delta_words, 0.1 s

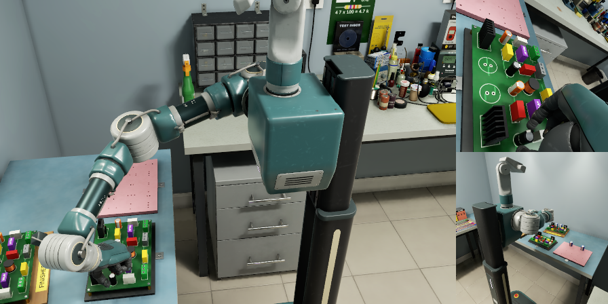R -275 846 717, 5 100 2, 48 -4 88, 12, tips 16 28 124, 15 66 125, 7 42 70, -10 41 61, -22 40 55. Base. Camera 885, 0 56 83, 100 0 0

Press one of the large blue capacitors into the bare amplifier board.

R up 9 close 1t500501500i500500500m500500502r500500502l501499503 B500500500
